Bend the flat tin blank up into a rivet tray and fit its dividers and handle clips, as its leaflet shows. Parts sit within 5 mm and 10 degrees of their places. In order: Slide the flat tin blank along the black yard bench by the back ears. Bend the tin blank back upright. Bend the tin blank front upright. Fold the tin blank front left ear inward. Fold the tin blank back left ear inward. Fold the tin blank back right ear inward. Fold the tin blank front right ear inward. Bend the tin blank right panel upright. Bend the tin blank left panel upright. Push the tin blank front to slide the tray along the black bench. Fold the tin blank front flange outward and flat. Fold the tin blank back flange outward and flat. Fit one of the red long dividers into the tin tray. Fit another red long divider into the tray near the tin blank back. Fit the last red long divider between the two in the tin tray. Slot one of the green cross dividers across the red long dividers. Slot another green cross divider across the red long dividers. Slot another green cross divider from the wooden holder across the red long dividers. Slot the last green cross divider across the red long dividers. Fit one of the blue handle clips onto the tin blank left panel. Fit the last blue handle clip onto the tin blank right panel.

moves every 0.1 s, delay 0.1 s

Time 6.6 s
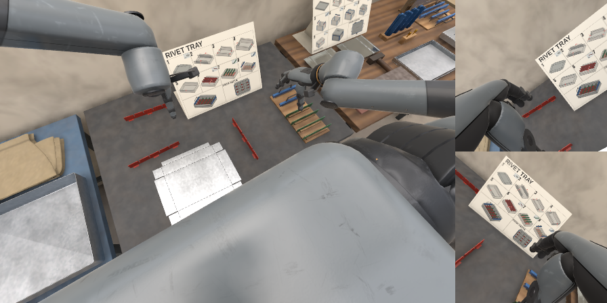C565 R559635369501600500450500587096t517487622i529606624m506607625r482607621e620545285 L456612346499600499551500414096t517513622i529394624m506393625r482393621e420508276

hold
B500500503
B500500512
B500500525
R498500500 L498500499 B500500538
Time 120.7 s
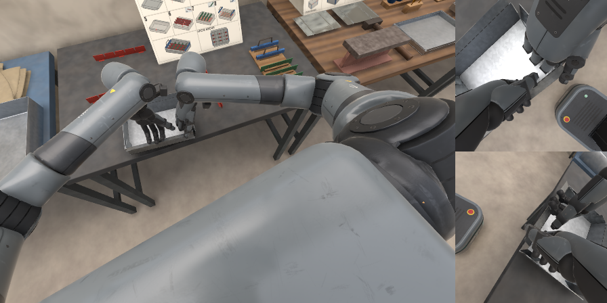C565 R479647352542589515414545475000t567596579i527581604m506583608r484579605e562585328 L447638322521565427519424438000t567405579i527419605m506414612r484421605e407581259

Lm500486502
hold
L500511496496500498500m500487502
L501511494501500499500
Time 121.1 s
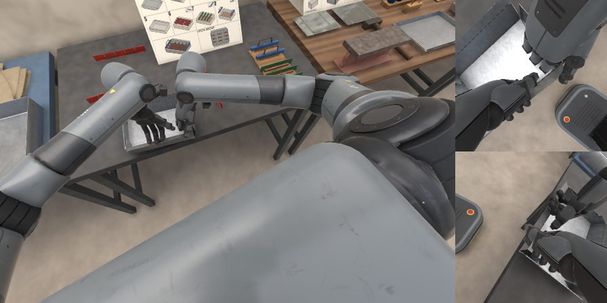C565 R479646352542589516414545475000t567596579i527581604m506582609r484579605e562585328 L447638322520565427518424437000t567405579i527419605m506414612r484421605e407581259

L501512493505500501500m500488502
L501513492507500502500
L501513492508499502500m500490502
L501514493509499502500m500491502
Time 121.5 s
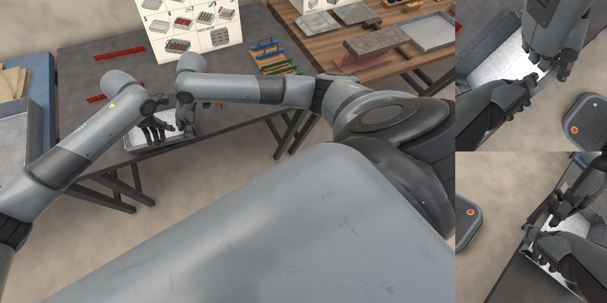C565 R479646352542589516414545475000t567596579i527581604m506582609r484579605e562585328 L447640320517577439522436426000t567405579i527419605m506412612r484421605e403584252

L501515493510500502500m500493502
L501516493511500502500
Rm500516507 L501518493512499503500m500495501
L501519494512499503500
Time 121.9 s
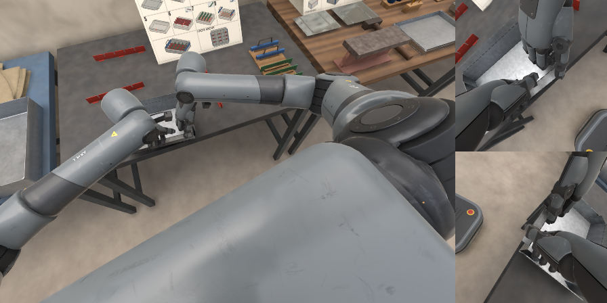C565 R479646352542589515414545475000t567596579i527581604m506582609r484579605e562585328 L448643318512589457525455414000t567405579i527419605m506411612r484421605e399586242

L501520494511500503500m500497502
L501520494509500502500m500498502
L501519495506500501500m500499502
L500518496m500500502
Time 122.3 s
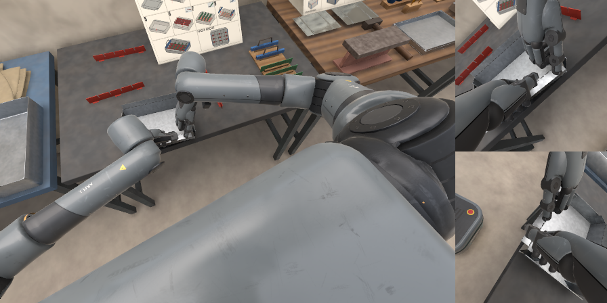C565 R479646352542589516414545475000t567596579i527581604m506582609r484579605e562585329 L448646317506597476527475407000t567405579i527419605m506410611r484421605e398589233

L500517497495500498500m500502502
Rm500516507 L500517498491500497500m500503502
L500518499489500496500m500505502
L500519498489500496500m500505503
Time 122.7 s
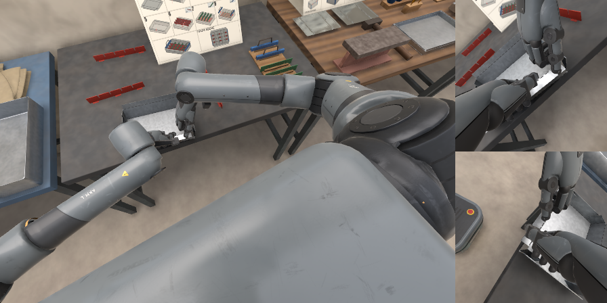C565 R479646352542589516414545476000t567596579i527581604m506583609r484579605e562585329 L448647318507597476527475407000t567405579i527419605m506411610r484421605e398589234

L500521497m500505503
L500521496490500497500m500505503
Lm500505503
hold
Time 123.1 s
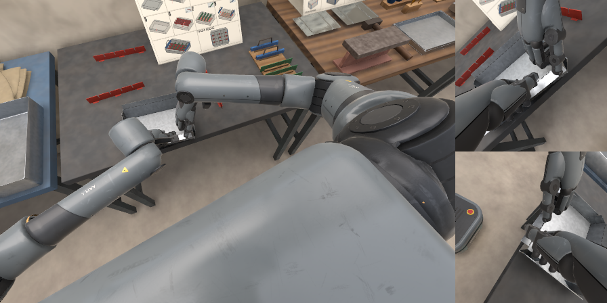C565 R479646352542589516414545476000t567596579i527581604m506583609r484579605e562585329 L448648317507596473527473408000t567405579i527419605m506419611r484421605e398589235

hold
Lm500497502
Lm500496501
L499507502
